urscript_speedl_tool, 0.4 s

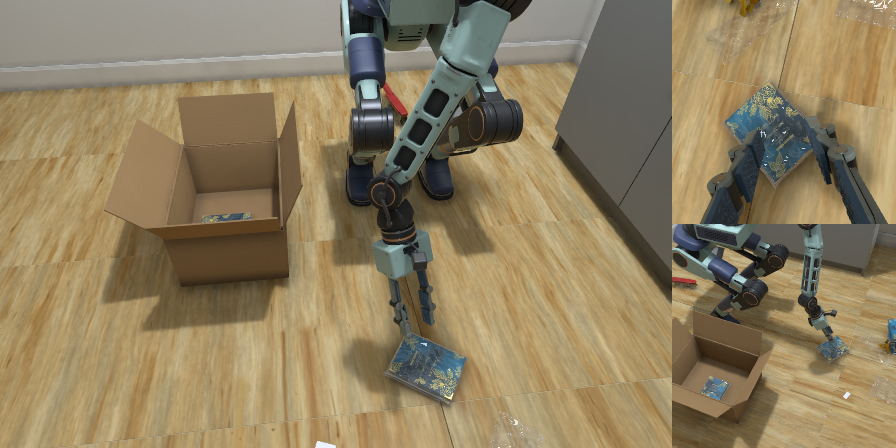R 161 776 511, 23 89 -40, -84 -2 -54, 46. Camera 951, 0 70 71, 100 0 0

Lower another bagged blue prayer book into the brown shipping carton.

speedl(in_tool([-0.003, -0.074, 0.182, 0.25, -0.13, -0.42]), a=5)
rq_move(170)
